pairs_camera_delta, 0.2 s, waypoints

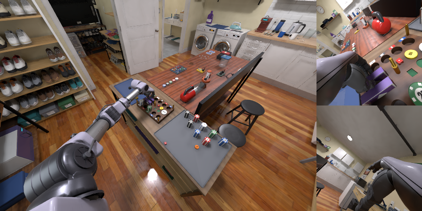R 263 539 282, 76 -2 65, 41 -77 -50, 96, tips 15 -12 123, 26 105 124, 5 106 125, -16 106 122, -40 102 103. L -72 -70 980, 0 67 75, -73 51 -45, 17, tips 16 -32 124, 22 -64 125, 5 -64 126, -12 -43 55, -28 -40 51. Base. Head 59 48. Camera 759, 0 -67 -75

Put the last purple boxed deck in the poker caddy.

R: position x=+0 y=+0 z=+0 rotation rx=-0.1 ry=-0.3 rz=+0.9 thumb thumb_x=+0 thumb_y=+0 thumb_z=+0 index index_x=+0 index_y=+0 index_z=+0 ring ring_x=+0 ring_y=+0 ring_z=+0 | L: position x=+0 y=-3 z=-3 grip=+6 thumb thumb_x=+0 thumb_y=+4 thumb_z=+0 index index_x=+0 index_y=-4 index_z=+0 middle middle_x=+0 middle_y=-4 middle_z=+0 ring ring_x=+0 ring_y=+0 ring_z=+0 little little_x=+0 little_y=+0 little_z=+0 | base forward=+0 left=+0 turn_left=+0.0 | head pan=-0.2 tilt=+0.0
